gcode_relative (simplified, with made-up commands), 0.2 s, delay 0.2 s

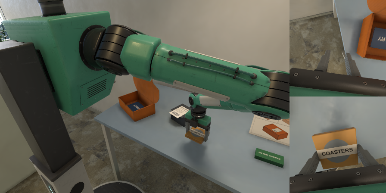R 393 -380 94, 0 -1 -100, -12 -99 1, 89. L 557 368 178, 23 -10 -97, -41 -91 -1, 37. Base. Camera -272 -607 712, 68 55 -49, 59 -80 -8

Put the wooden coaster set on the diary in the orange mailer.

T1 G91 G1 X4.1 Y48.6 Z5.9 A-0.3 B0.0 C-1.3 S81.8
